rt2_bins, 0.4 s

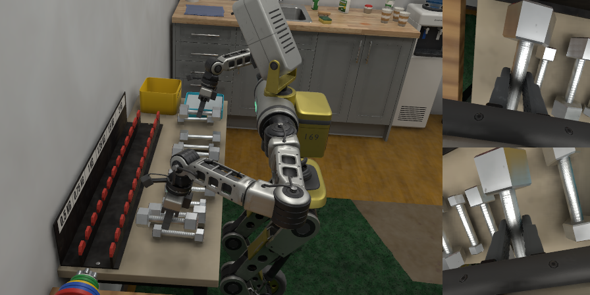R 317 -343 93, 24 19 -95, -4 -98 -21, 19. L 357 379 117, 24 -2 -97, -7 -100 0, 19. Base. Camera 223 1333 942, 0 -86 -52, -100 -3 5

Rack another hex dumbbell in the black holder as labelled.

0 175 163 150 128 127 130 255 163 64 133 128 128 131 233 128 128 128
